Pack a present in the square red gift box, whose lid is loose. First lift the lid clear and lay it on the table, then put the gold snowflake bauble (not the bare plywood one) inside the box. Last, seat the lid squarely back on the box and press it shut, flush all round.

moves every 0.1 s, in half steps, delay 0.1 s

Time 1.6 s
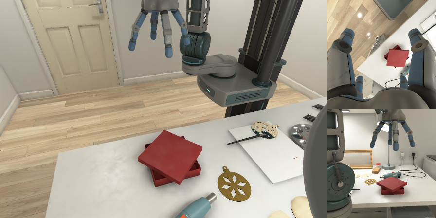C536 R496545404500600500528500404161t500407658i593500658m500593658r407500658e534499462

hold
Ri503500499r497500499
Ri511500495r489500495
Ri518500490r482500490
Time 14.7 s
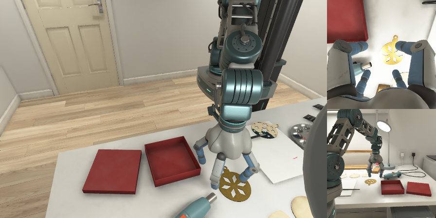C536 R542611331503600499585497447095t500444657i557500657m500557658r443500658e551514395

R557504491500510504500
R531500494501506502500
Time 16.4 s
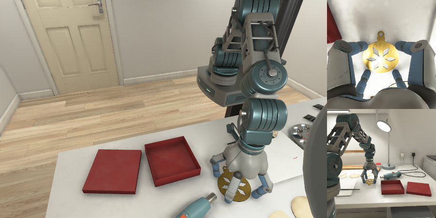C536 R552627329500600500581500442095t500444657i557500657m500557658r443500658e559520387

hold
Rt500506500i494500500m500494500r506500500
Rt500512500i488500500m500488500r512500500
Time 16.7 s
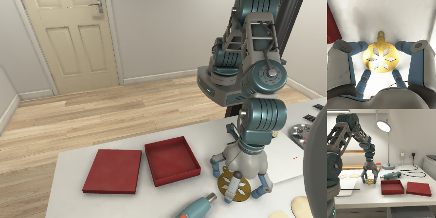C536 R552627329500600500581500442095t500444657i557500657m500557658r443500658e559520387

Rt500512500i488500500m500488500r512500500
Rt500512500i488500500m500488500r512500500
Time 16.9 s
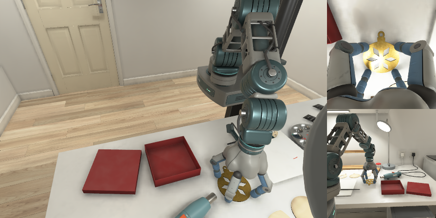C536 R552626329500600500581500442084t500449657i552500658m500552658r447500658e559520387

Rt500501500i496500500m500496500r505500500
Rt500503499i496500499m500495499r504500499
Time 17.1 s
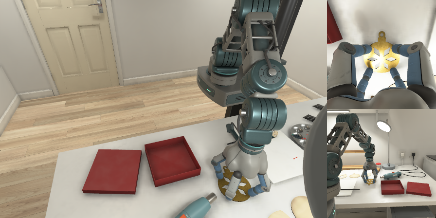C536 R552626329500600500581500442074t500455658i546500658m500547658r454500658e559520388

Rt500506498i491500497m500490497r509500497
Rt500508497i488500496m500487496r512500496
Rt500508498i488500497
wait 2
R500474500
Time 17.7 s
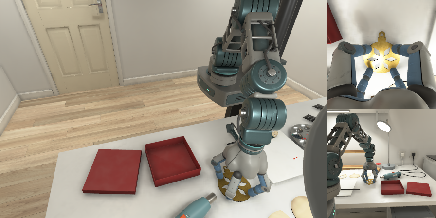C536 R552626329500600500581500442074t500454657i546500657m500547657r454500657e559520388

R500446500
R495430503
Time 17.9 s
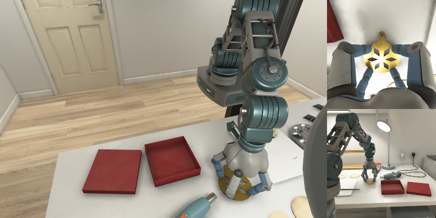C536 R552623329500600500581500442074t500454657i546500657m500547657r454500657e559519388

R486434508
R461456517500498500500
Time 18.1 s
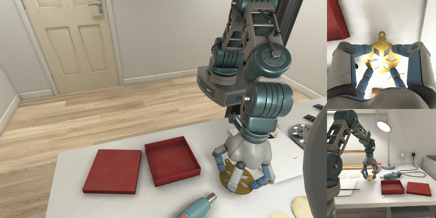C536 R551616329500600500581500442074t500454657i546500657m500547657r454500657e559516391

R439478529500496500500
R415494540500494500500
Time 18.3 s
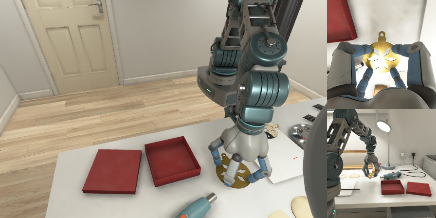C536 R546612331500600500582500442074t500454657i546500657m500547657r454500657e557514394

R404500546500492500500
R398502547500492500500
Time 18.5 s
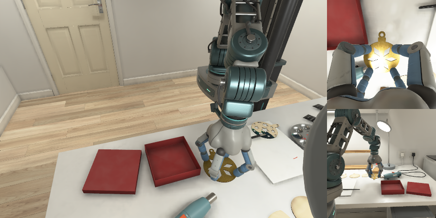C536 R537611336500600500583500444074t500454657i546500657m500547657r454500657e553513397

R398502547502492499500
R401502548502492499500
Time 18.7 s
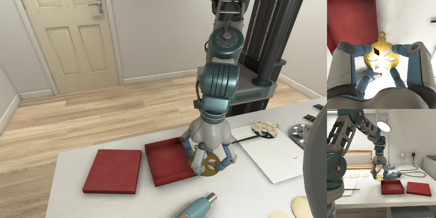C536 R526611341500600500585500447074t500454657i546500657m500547657r454500657e547512400

R406502545500494500500
R425500534499496503500
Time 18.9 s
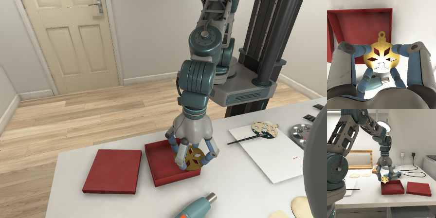C536 R515612346501600500586500450074t500454657i546500657m500547657r454500657e541512403

R449500524501496502500
R475500512
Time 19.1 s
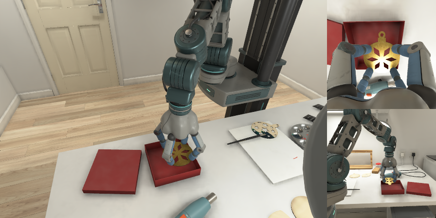C536 R508612349500600500587500451074t500454657i546500657m500547657r454500657e536511405

hold
hold
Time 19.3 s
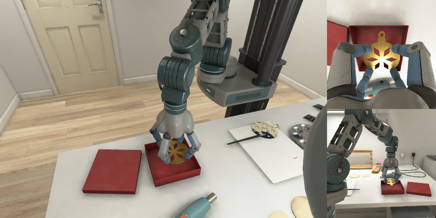C536 R506612350500600500587500451074t500454657i546500657m500547657r454500657e535512406

hold
hold
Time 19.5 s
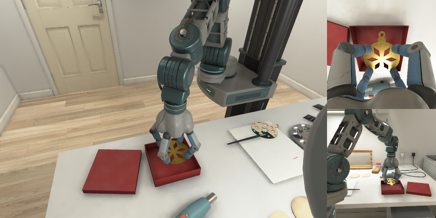C536 R506612350500600500587500451074t500454657i546500657m500547657r454500657e535512406

R500524500
R500546500
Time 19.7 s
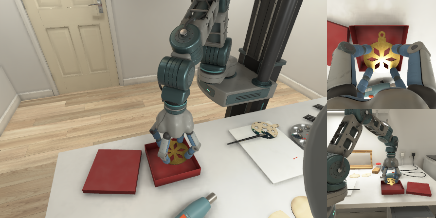C536 R506612350500600500587500451074t500454657i546500657m500547657r454500657e535512406

R500554500
R500546500
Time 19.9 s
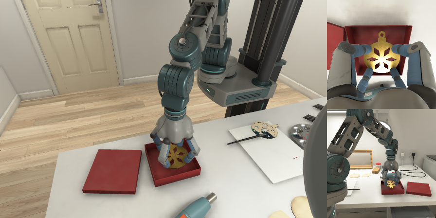C536 R506618350500600501587500451074t500454657i546500657m500547657r454500657e534513404

R501534502
R500526500
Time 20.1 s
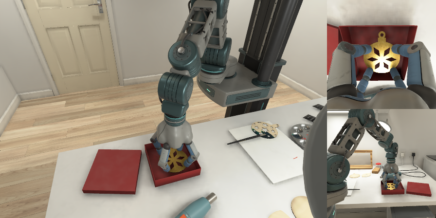C536 R506623350500600501587500451074t500454657i546500657m500547657r454500657e533515402

R500514500
hold
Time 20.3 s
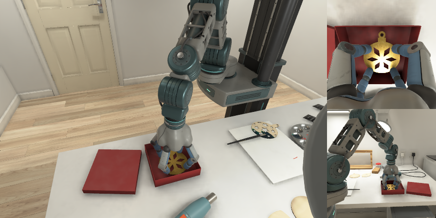C536 R506625350500600501587500451074t500454657i546500657m500547657r454500657e532516401

hold
hold
hold
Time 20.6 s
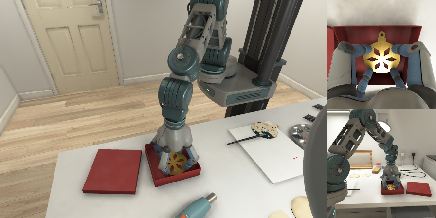C536 R506625350500600500587500451074t500454657i546500657m500547657r454500657e532516401

Rt500507499i489500498m500488498r511500498
Rt500501500i496500499m500495499r504500499
Rt500495500i504500500m500503500r496500500
Rt500493500i506500500m500505500r494500500
Ri507500500m500506500r493500500
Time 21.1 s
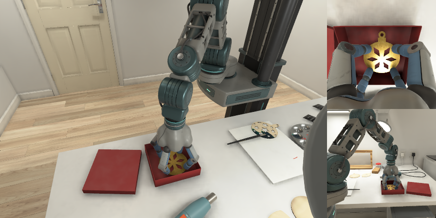C536 R506625350500600500587500451075t500453657i547500657m500547657r454500657e532516401

Ri504500500r496500500
hold
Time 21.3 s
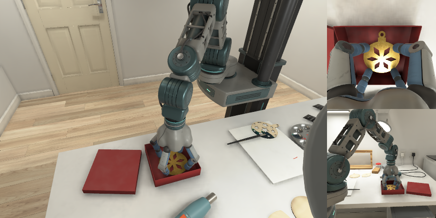C536 R506625350500600500587500451084t500448657i551500657m500551657r449500657e532516401

hold
R500486500
R500462500
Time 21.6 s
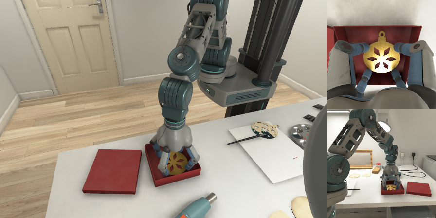C536 R506625350500600500587500451086t500448657i552500657m500552657r448500657e532516401

R497442499500498500500
R490436499
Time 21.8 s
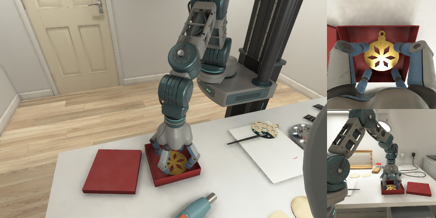C536 R506622350500600500587500451086t500448657i552500657m500552657r448500657e533515402

R473450497497494499500
R448472497496486500500
